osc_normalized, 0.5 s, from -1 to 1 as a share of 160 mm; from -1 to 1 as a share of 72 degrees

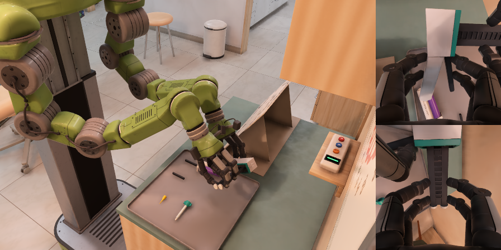R 600 -10 918, 61 -4 -79, 78 -14 60, 25, tips 18 -20 146, 18 21 146, -18 21 146, -18 -20 146. L 575 92 883, 57 -22 -79, -24 -97 10, 34, tips 18 25 146, 18 -25 146, -18 -33 146, -18 33 146. Base. Camera 850 -582 1597, -43 66 -61, 83 55 0

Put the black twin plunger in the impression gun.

[0.007, 0.027, -0.001, 0.000, 0.000, 0.000, 0.84, 0.000, -0.022, 0.017, 0.000, 0.030, 0.026, 0.000, 0.028, 0.025, 0.000, -0.028, 0.029, 0.000, 0.000, 0.000, 0.000, 0.000, 0.000, 0.69, 0.000, 0.000, 0.000, 0.000, 0.000, 0.000, 0.000, 0.000, 0.000, 0.000, 0.000, 0.000, 0.000, 0.000, 0.000]
